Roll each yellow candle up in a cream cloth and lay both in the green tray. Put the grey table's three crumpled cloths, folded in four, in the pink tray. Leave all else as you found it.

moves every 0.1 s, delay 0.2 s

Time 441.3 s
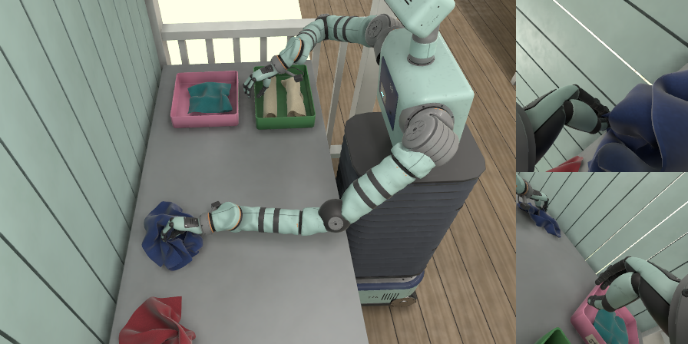C550 R496725523467594491410466474022t513522605i518556606m503557606e563708599 L433757404431571486569571514000t513470605i520459605m503460607e552732404

L501496500
L501495500
L502493499500500499500t501484495
L503489499
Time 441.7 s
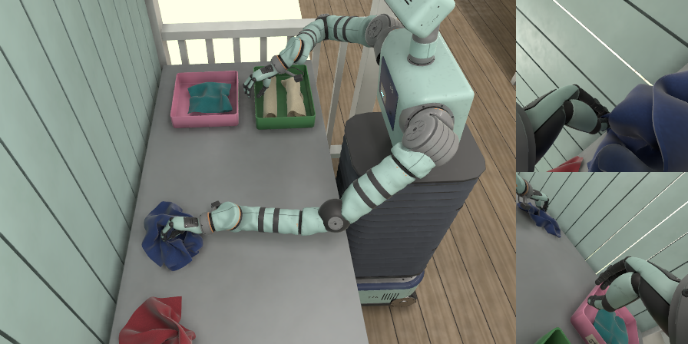C550 R496725523467594491410466474022t513522605i518556606m503557606e563708599 L433756404431571486569571514000t513470605i518459605m503460606e552732404

L503486499500500499500
L503484499500500498500
L504483499500500498500
L504482500501501498500
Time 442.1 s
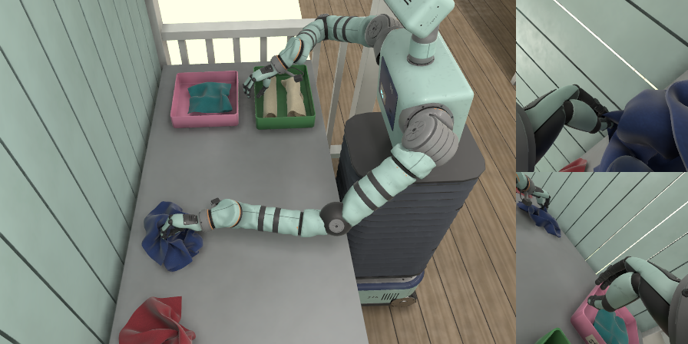C550 R496725523467594491410466474022t513522605i518556606m503557606e563708599 L433751403433573486571569514000t513470605i518458605m503460607e552731399

L505480501501502498500
L506478501501502498500
L506477502501502497500
L507476503500502497500
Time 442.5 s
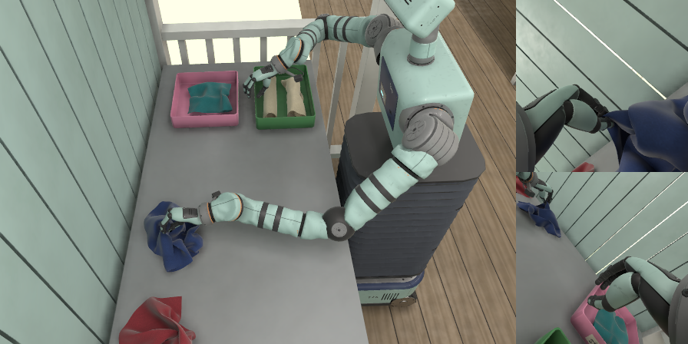C550 R496725523467594491410466474022t513522605i518556606m503557606e563708599 L435743404435575488574566513000t513469605i518458605m503460607e553729394

L509473503500502498500e499489485
L510472504501503498500
L509474504501503497500
L507479503
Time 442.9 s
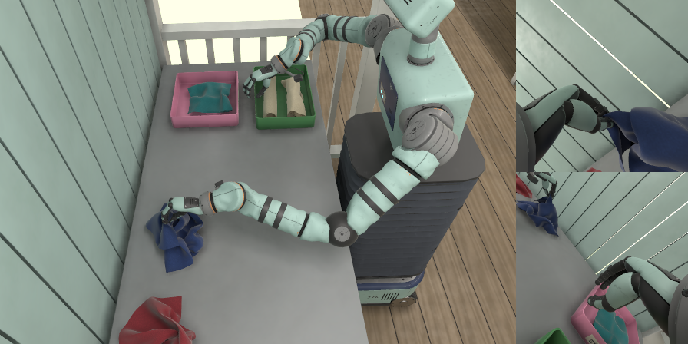C550 R496725523467594491410466474022t513522605i518556606m503557606e563708599 L438734405437577490576564512000t513469605i518458605m503460607e553726389

L505486502
hold
hold
L501498500
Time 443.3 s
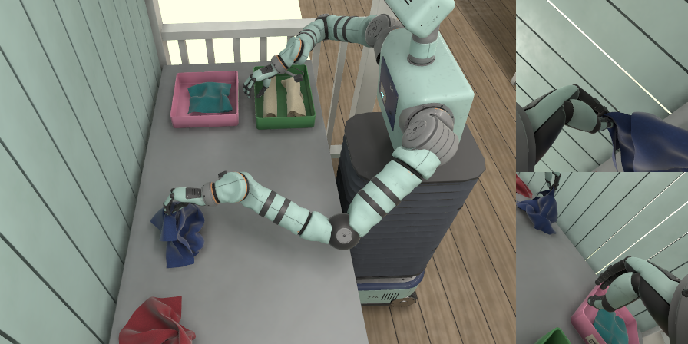C550 R496725523467594491410466474022t513522605i518556606m503557606e563708599 L441727406439579492578562511000t513469605i518458605m503460607e553723385

hold
hold
hold
hold
hold
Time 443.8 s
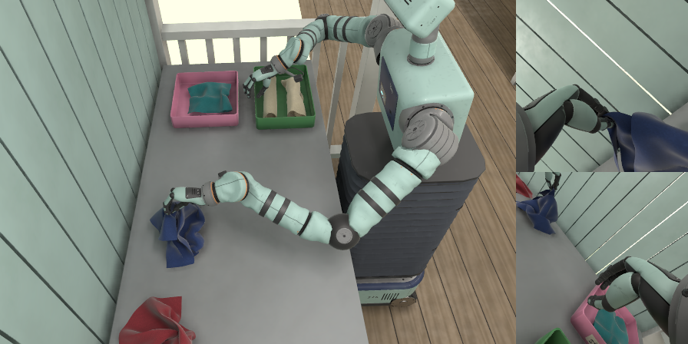C550 R496725523467594491410466474022t513522605i518556606m503557606e563708599 L441727406439579492578562511000t513469605i518458605m503460607e553723385

hold
hold
hold
hold
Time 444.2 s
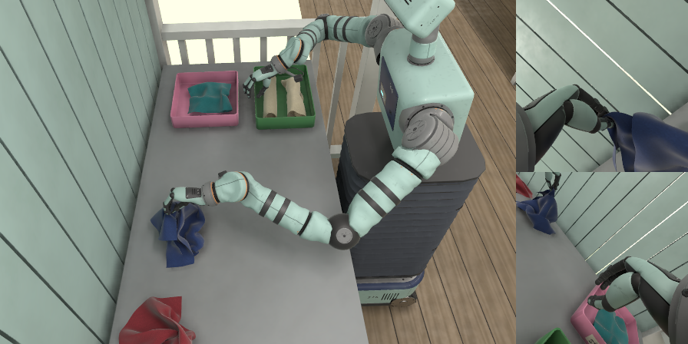C550 R496725523467594491410466474022t513522605i518556606m503557606e563708599 L441727406439579492578562511000t513469605i518458605m503460607e553723385

hold
hold
hold
hold
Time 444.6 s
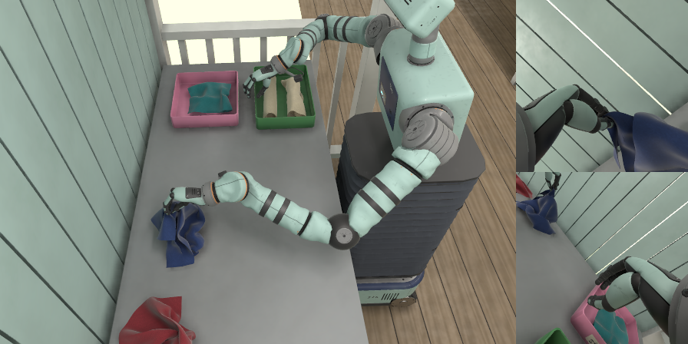C550 R496725523467594491410466474022t513522605i518556606m503557606e563708599 L440727406439579492578562511000t513469605i518458605m503460607e553723385

hold
hold
hold
hold
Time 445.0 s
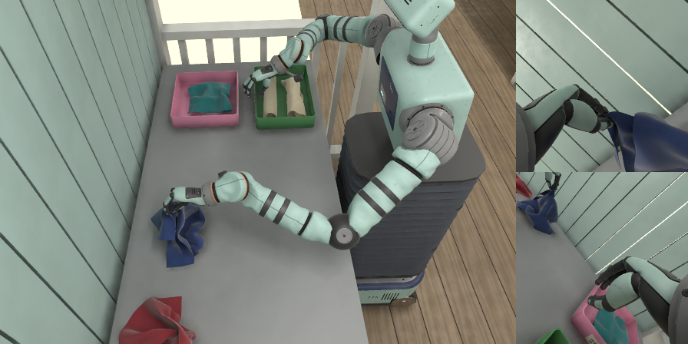C550 R496725523467594491410466474022t513522605i518556606m503557606e563708599 L440727406439579492578562511000t513469605i518458605m503460607e553723385

hold
hold
hold
hold
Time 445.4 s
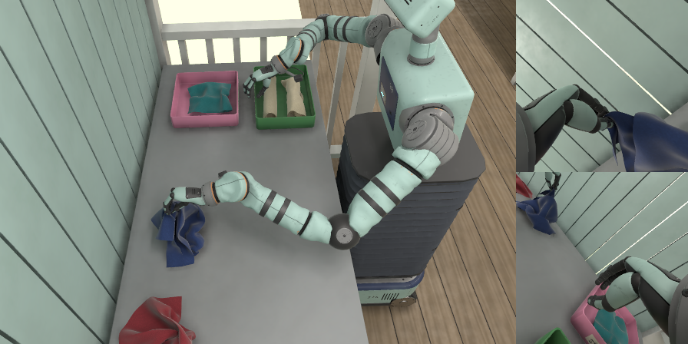C550 R496725523467594491410466474022t513522605i518556606m503557606e563708599 L441727406439579492578562511000t513469605i518458605m503460607e553723385

hold
hold
hold
hold
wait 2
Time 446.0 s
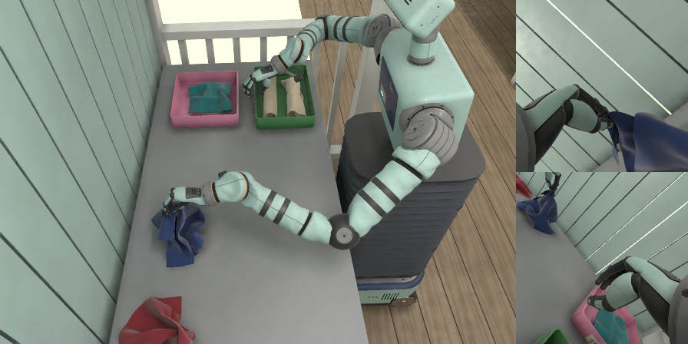C550 R496725523467594491410466474022t513522605i518556606m503557606e563708599 L441727406439579492578562511000t513469605i518458605m503460607e553723385

hold
hold
hold
hold
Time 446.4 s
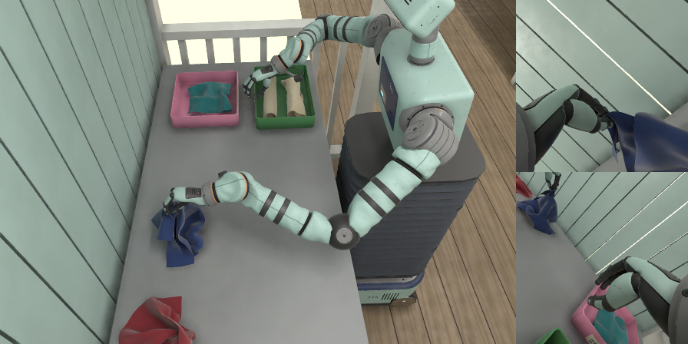C550 R496725523467594491410466474022t513522605i518556606m503557606e563708599 L441727406439579492578562511000t513469605i518458605m503460607e553723385

hold
hold
hold
hold
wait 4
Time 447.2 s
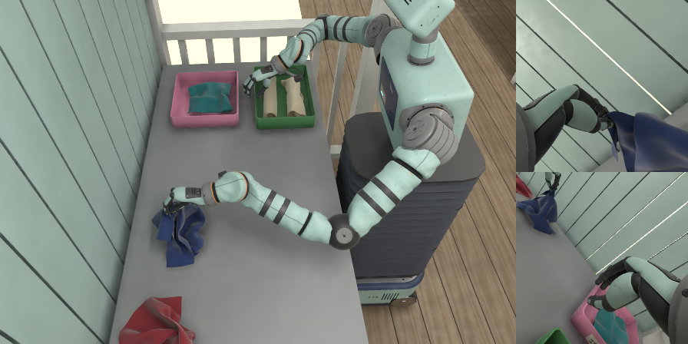C550 R496725523467594491410466474022t513522605i518556606m503557606e563708599 L440727406439579492578562511000t513469605i518458605m503460607e553723385

hold
hold
hold
hold
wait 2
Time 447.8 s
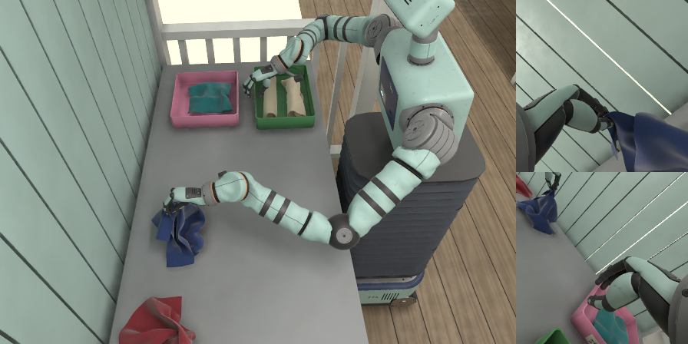C550 R496725523467594491410466474022t513522605i518556606m503557606e563708599 L441727406439579492578562511000t513469605i518458605m503460607e553723385

hold
L501497500
R502498499 L503491501500501499500
R502498498500499501500 L505484503500502499500
R502497497500498501500 L507476505500502499500
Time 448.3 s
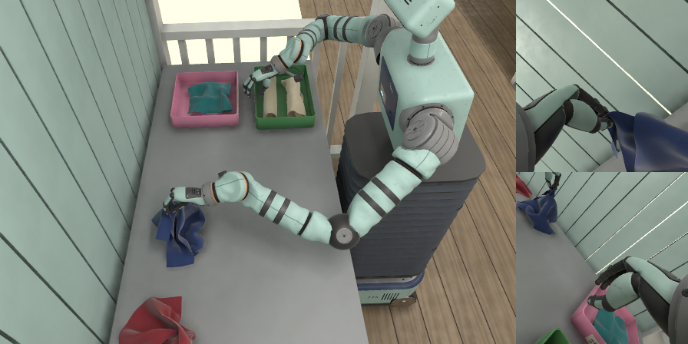C550 R496725523467594491410466474022t513522605i518556606m503557606e563708599 L441726407439579492578562510000t513469605i518458605m503460607e553722385

R503497497500497501500 L509469507500503499500
R503497497499497501500 L510467509500503498500
R503497497499497501500 L510467509500503498500
R503498497500497501500 L510467511500503499500
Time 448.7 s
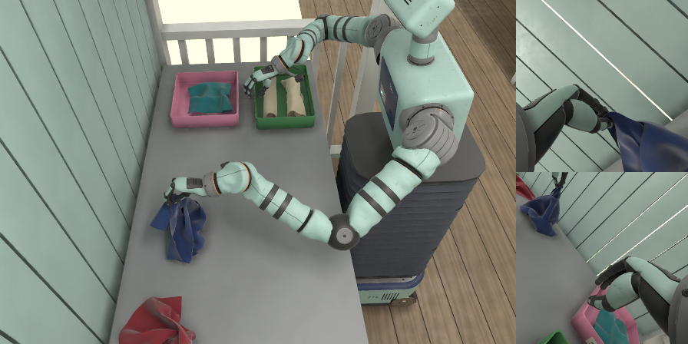C550 R497725522466593489411464471022t513522605i518556606m503557606e563708600 L444715409440580494579560507000t512469605i518458605m503460607e552718383

R503498496500497501500 L510469512500503499500
R503497496499497501500 L509470512500503498500e491484499
R503497496499497501500 L509470512500503498500
R503497496500497500500 L510469514501504499500
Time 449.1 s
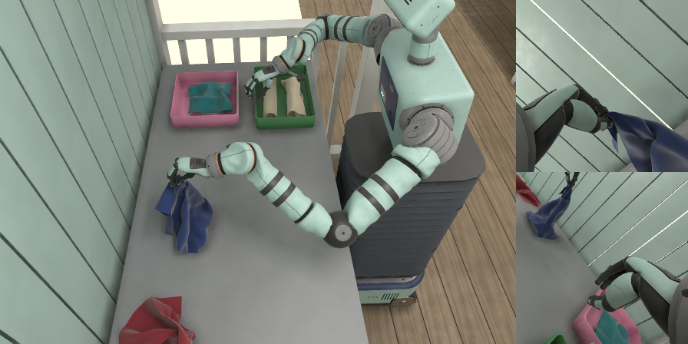C550 R497724520465593487413463467022t513522605i518556606m503557606e564708600 L447703414441581497581559504000t512469605i518458605m503460607e549715382

R504497496500497500500 L510468516500505499500
R503497497500498501500 L510468517500505498500
R503497497499498501500 L511468518500504498500
R503497496499497501500 L512469520500504499500
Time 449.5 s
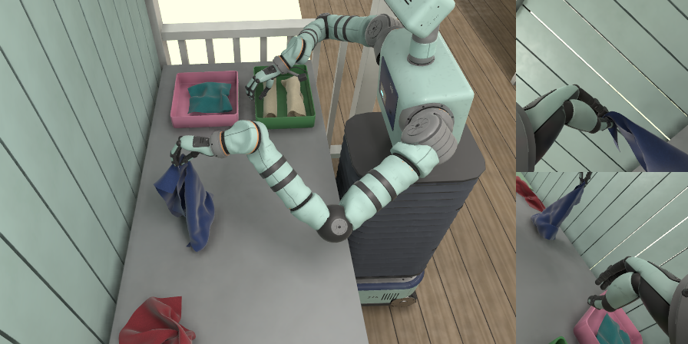C550 R498724518465593485415462463022t513522605i518556606m503557606e564708600 L451689421443582501582557498000t512469605i518458605m503460607e544706383

R503497496500497501500 L511470521500505499500
R503497496500497501500 L511472521500505499500
R503497497499497501500 L511475521500504499500
R503498497499497501500 L510480520500504498500
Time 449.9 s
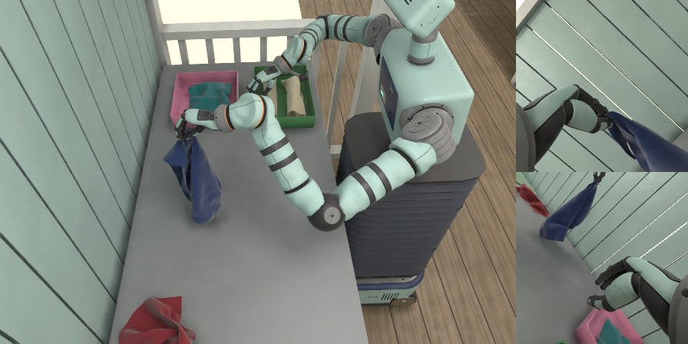C550 R499723517465592483417461460022t513522605i518556606m503557606e564708600 L456676430445584504583555493000t512469605i518458605m503460607e539699387

R503498496500497501500 L509484520500505498500
R503497496500497501500 L509488519500505499500
R503497496499497501500 L508491518500504499500
R503497496499497501500 L508492517500504498500
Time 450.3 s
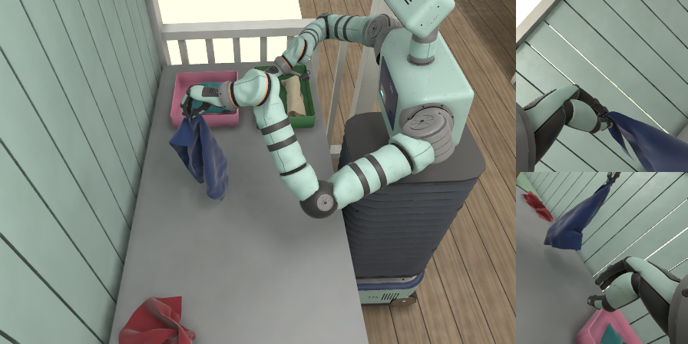C550 R500723515464591481419459457022t513522605i518556606m503557606e564708600 L459669439448585507584553488000t512470605i518458605m503460607e536694391

R503497496500497501500 L508494517500505498500
R503497497 L506496514500504499500
R503498498500499500500 L504497509500503499500
hold
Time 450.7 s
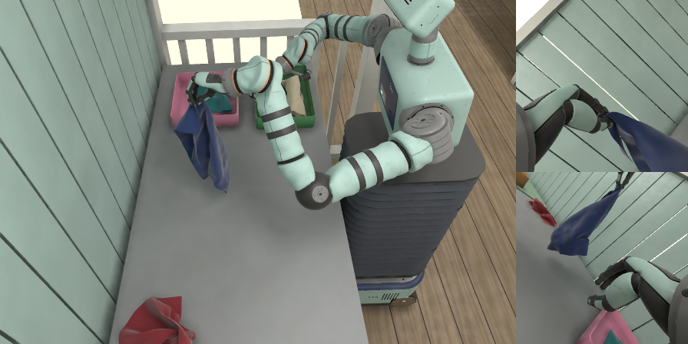C550 R501722514464591479422458454022t513522605i518556606m503557606e564707601 L462666447450586511584551482000t512469605i518458605m503460607e534692395

L502498500
hold
hold
hold
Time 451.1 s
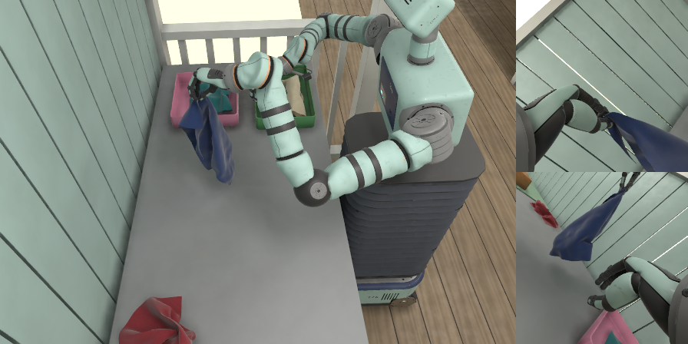C550 R501722513464591478422458453022t513522605i518556606m503557606e564707601 L463666450451587512584550480000t512469605i518458605m503460607e533691396

hold
hold
hold
hold
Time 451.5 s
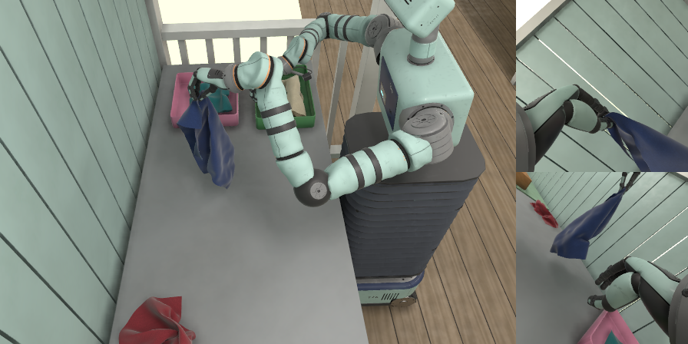C550 R501722513464591478422458453022t513522605i518556606m503557606e564707601 L463665450451587512584550480000t512469605i518458605m503460607e533691396

hold
hold
hold
hold
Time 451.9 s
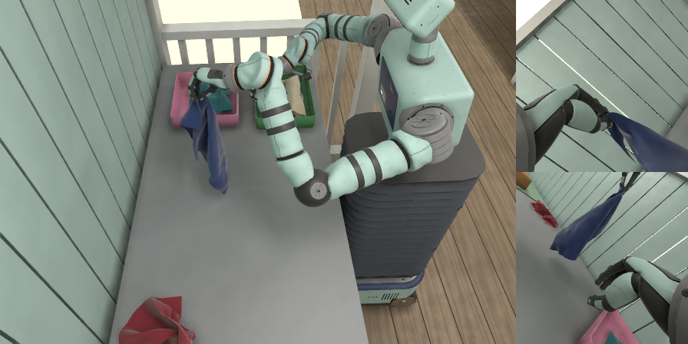C550 R501722513464591478422458453022t513522605i518556606m503557606e564707601 L463665449451587512584550480000t512469605i518458605m503460607e533691396

hold
hold
hold
hold
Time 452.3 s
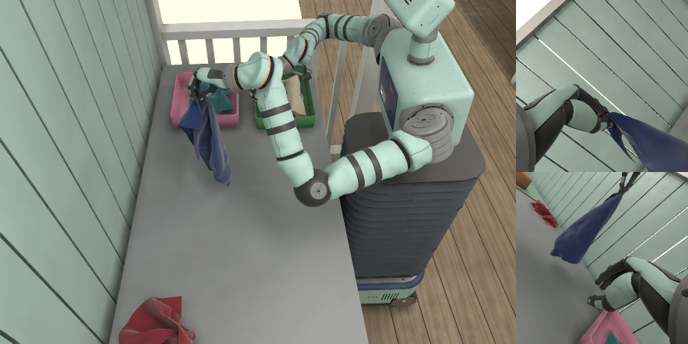C550 R501722513464591478422458453022t513522605i518556606m503557606e564707601 L463665449451587512584550480000t512469605i518458605m503460607e533691396

hold
hold
hold
hold
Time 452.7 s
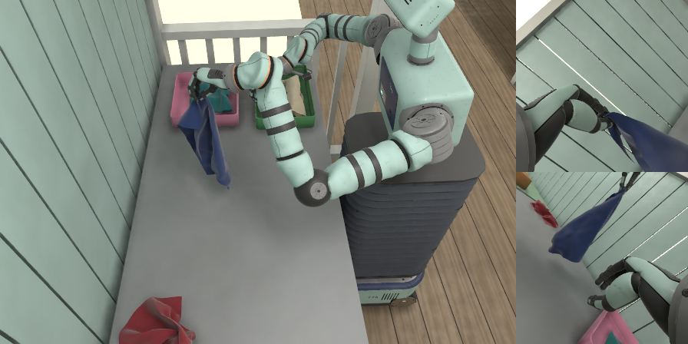C550 R501722513464591478422458453022t513522605i518556606m503557606e564707601 L463665449451587512584550480000t512469605i518458605m503460607e533691396

hold
hold
hold
hold
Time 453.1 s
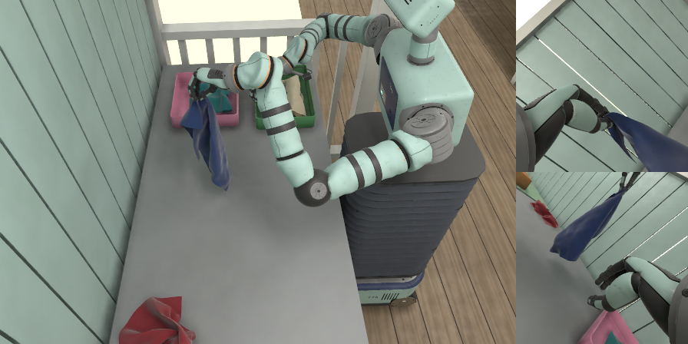C550 R501722513464591478422458453022t513522605i518556606m503557606e564707601 L463665449451587512584550480000t512469605i518458605m503460607e533691396

hold
hold
hold
hold
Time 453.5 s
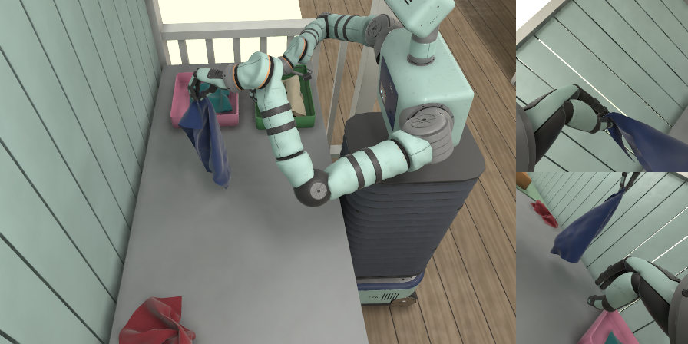C550 R501722513464591478422458453022t513522605i518556606m503557606e564707601 L463665449451587512584550480000t512469605i518458605m503460607e533691396

hold
hold
hold
hold
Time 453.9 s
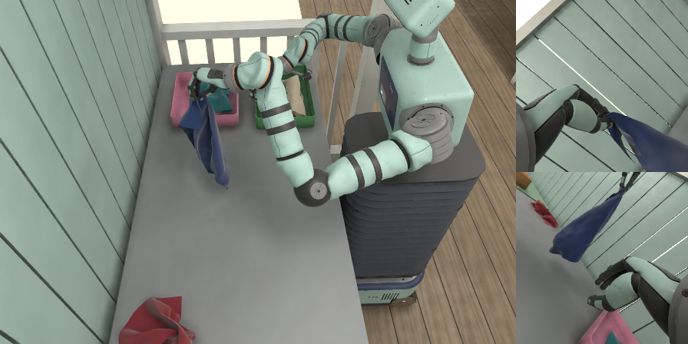C550 R501722513464591478422458453022t513522605i518556606m503557606e564707601 L463665449451587512584550480000t512469605i518458605m503460607e533691396

hold
hold
hold
hold
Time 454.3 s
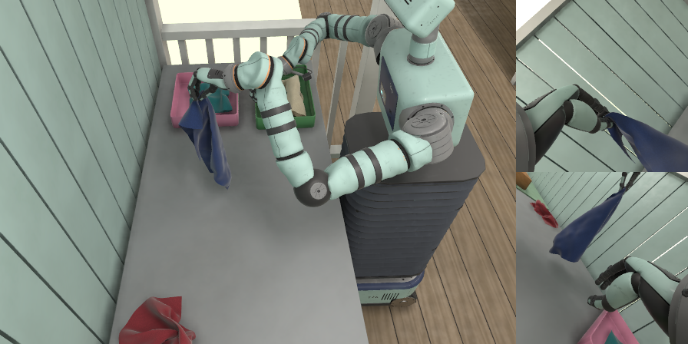C550 R501722513464591478422458453022t513522605i518556606m503557606e564707601 L463665449451587512584550480000t512469605i518458605m503460607e533691396

hold
hold
hold
hold
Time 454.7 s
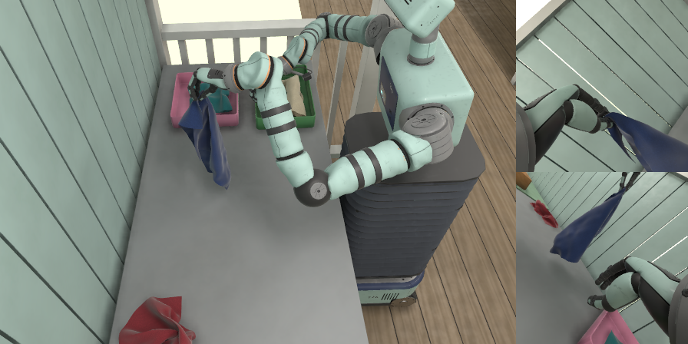C550 R501722513464591478422458453022t513522605i518556606m503557606e564707601 L463665449451587512584550480000t512469605i518458605m503460607e533691396

hold
hold
hold
hold
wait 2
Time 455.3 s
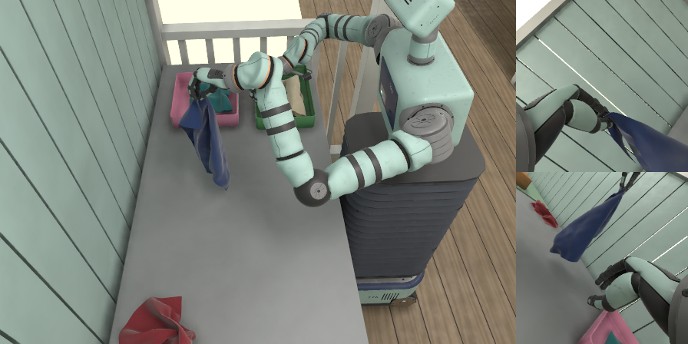C550 R501722513464591478422458453022t513522605i518556606m503557606e564707601 L463665449451587512584550480000t512469605i518458605m503460607e533691396

hold
hold
hold
hold
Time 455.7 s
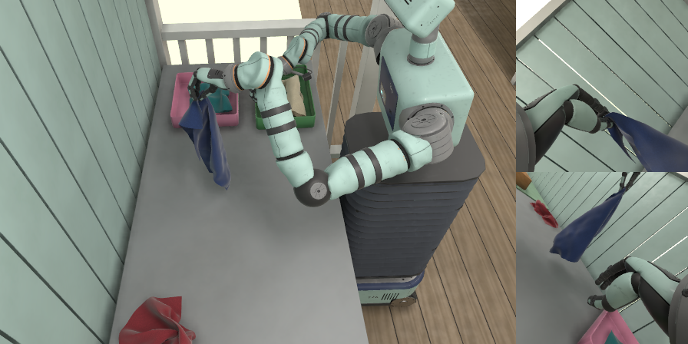C550 R501722513464591478422458453022t513522605i518556606m503557606e564707601 L463665449451587512584550480000t512469605i518458605m503460607e533691396

hold
hold
hold
hold
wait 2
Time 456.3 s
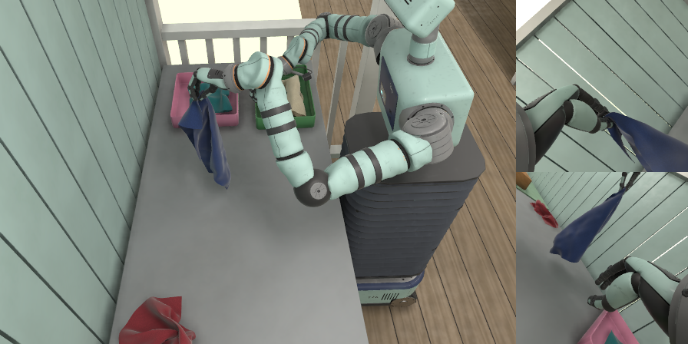C550 R501722513464591478422458453022t513522605i518556606m503557606e564707601 L463665449451587512584550480000t512469605i518458605m503460607e533691396

hold
hold
hold
R500498496503499502500t500501500m500499500 L501499501500498500500
R500498491506498505500 L501499503501496500500
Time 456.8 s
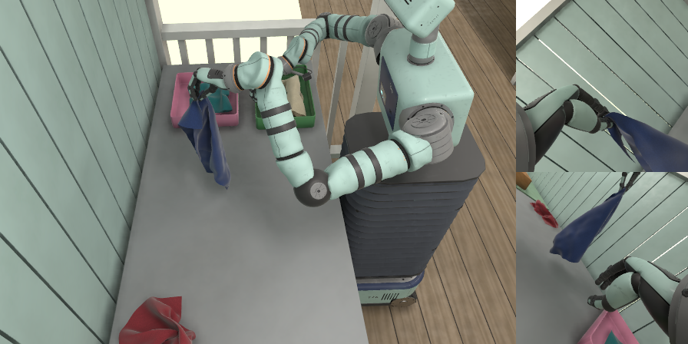C550 R501722513464591478422458453022t513522605i518556606m503557606e564707601 L463665449451587512584550480000t512469605i518458605m503460607e533691396

R500498487509498507500 L501499506501494500500
R499498484513498509500 L502498507501492500500
R499497483514497510500 L502498507501491500500
R500497483513497510500 L501499507501491500500
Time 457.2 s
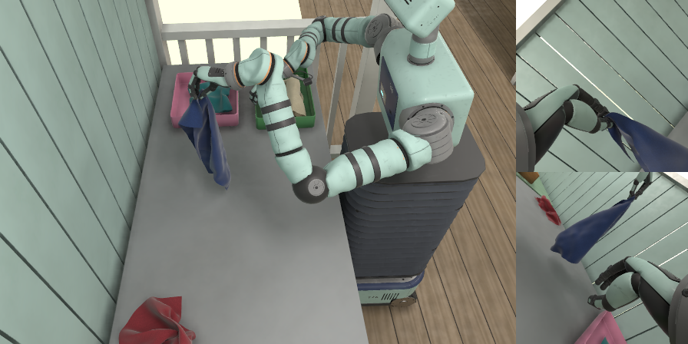C550 R500722509455589490428458445020t513523605i518556606m503556605e558710595 L463666452451587509586550488000t512469605i518458605m503460607e532690399

R500498483513497509500 L501499508501491500500
R500498483514497509500 L502498508501491500500
R500498483514497510500 L502498508500491500500
R499498483513497510500 L502499508501492500500
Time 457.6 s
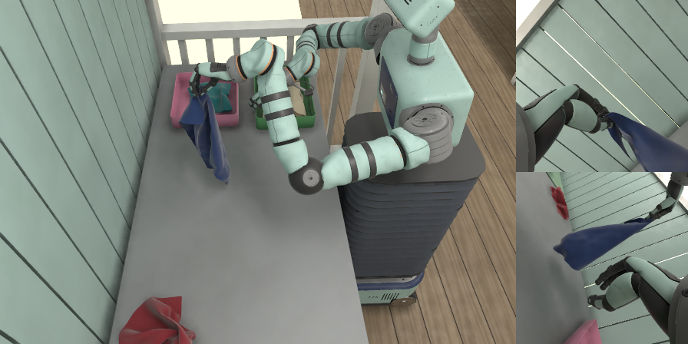C550 R499721502443582505437460433020t513523605i518556606m503556605e550712586 L463666455450587503587550501000t512469605i518458605m503460607e530689405

R499498483513497509500 L501499507501492500500
R499498483514497509500 L501499507501491499500
R499499484514497510500 L502498508501491500500
R500499484513497510500e488497481 L502498509501491500500
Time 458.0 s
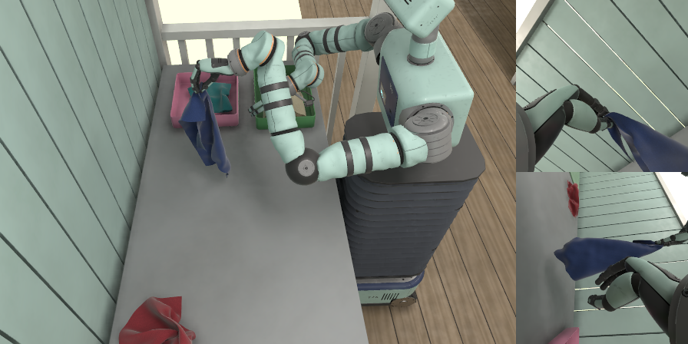C550 R498721495431570519446467422020t513523605i518556606m503556605e544714577 L463666458451587498586549513000t512469605i518458605m503460607e529688412

R500499484513497509500 L501499508500491500500
R499499484513497509500 L501498507500492500500e499495514
R499499483513497509500 L502499508501492500500e499495515
R499499484514497510500 L502499508501491500500e499496517
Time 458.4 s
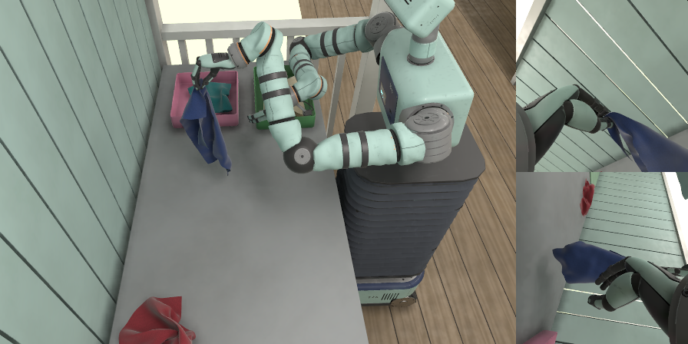C550 R497720488420553528454476414020t513523605i518556606m503556605e539713568 L463666462452587492584549525000t512469605i518458605m503460607e528687420

R499499484514497510500 L501498507501491500500
R499499484513497509500 L501499508501492500500
R499499484513497509500 L502499508501492500500
R499499485513497509500 L502498507501491500500
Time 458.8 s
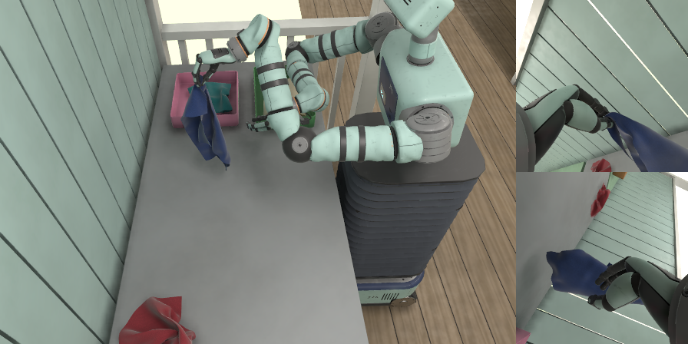C550 R496720482413536533460487409020t513523605i518556606m503556605e536712562 L462666465453588488580548536000t513469605i518458605m503460607e528686426

R499499488510498507500e493490488 L502498506501493500500
R500499492507498505500 L502499504500495500500
R501498496504499503500 L502499502
R501498498
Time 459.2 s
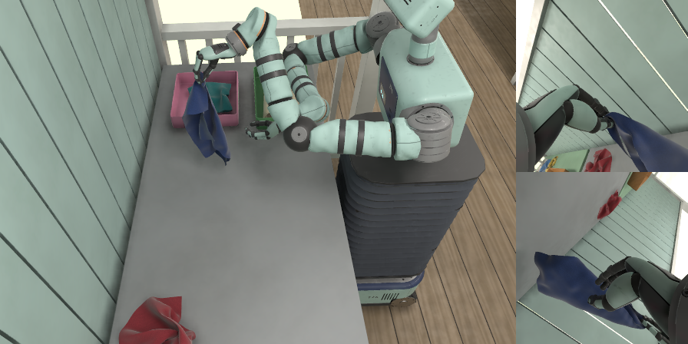C550 R494720476408518535464499407020t513523605i518556606m503556605e532709554 L463666468456588483576547546000t513469605i518458605m503460607e529684435

hold
hold
hold
hold
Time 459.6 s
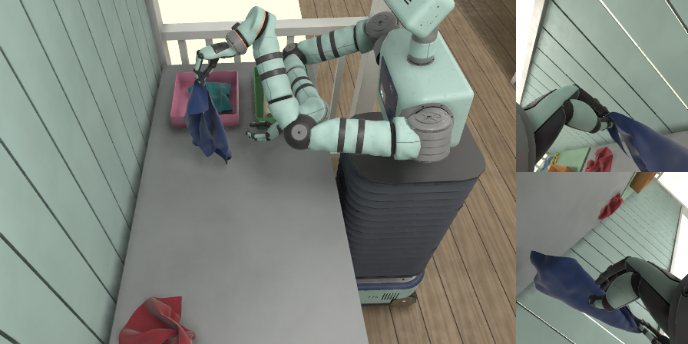C550 R494720475408517535464500407020t513523605i518556606m503556605e532709553 L463666468456588483575547546000t513469605i518458605m503460607e529684435

hold
R501499500
hold
hold
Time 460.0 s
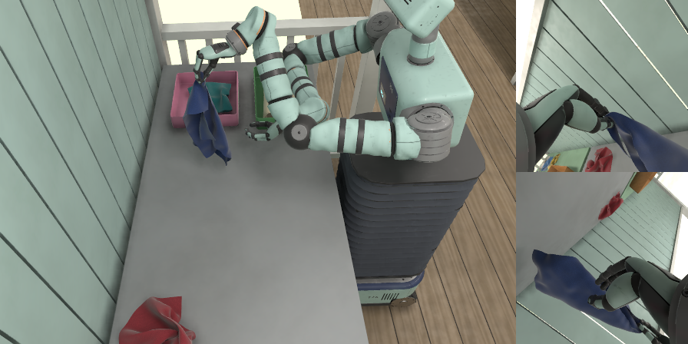C550 R494720475408517535464500407020t513523605i518556606m503556605e532709554 L463666468456588483575547546000t513469605i518458605m503460607e529684435

hold
hold
hold
hold
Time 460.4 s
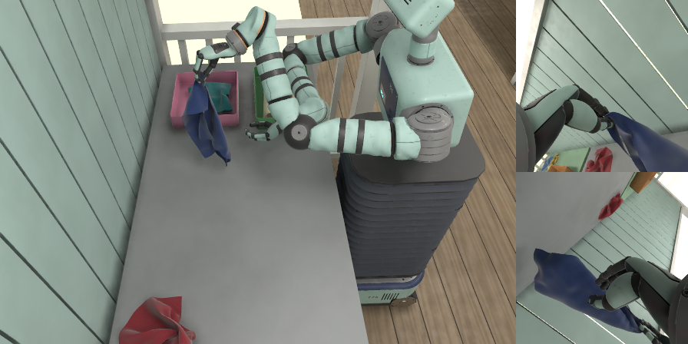C550 R494720475408517535464500407020t513523605i518556606m503556605e532709554 L463666468456588483575547546000t513469605i518458605m503460607e529684435

hold
hold
hold
hold
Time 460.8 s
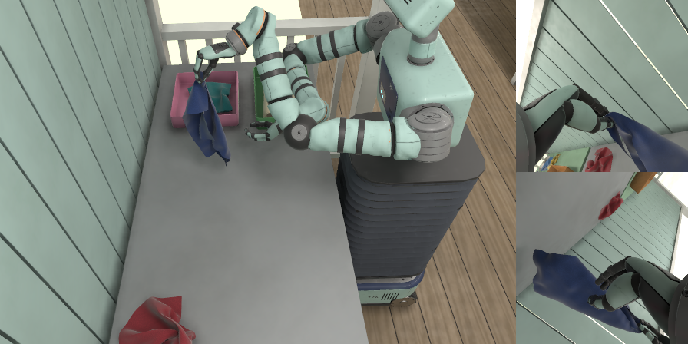C550 R494720475408517535464500407020t513523605i518556606m503556605e532709554 L463666468456588483575547546000t513469605i518458605m503460607e529684435

hold
hold
hold
hold
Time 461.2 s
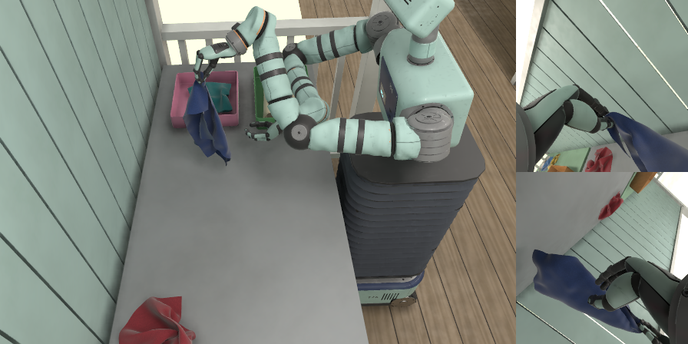C550 R494720475408517535464500407020t513523605i518556606m503556605e532709554 L463666468456588483575547546000t513469605i518458605m503460607e529684435

hold
hold
hold
R499498494501501502500t500502500i500497500m500499500
R495498488502503503500t500506498i500495498m500498499
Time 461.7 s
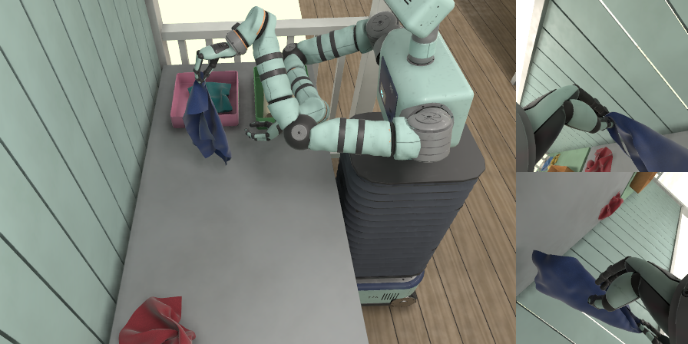C550 R494720475408517535464500407020t513523605i518556606m503556605e532709554 L463666468456588483575547546000t513469605i518458605m503460607e529684435

R492498482503504505500t500502500i500498500m500498500
R490498478503505507500
R489498478504506508500
R490497479504506508500
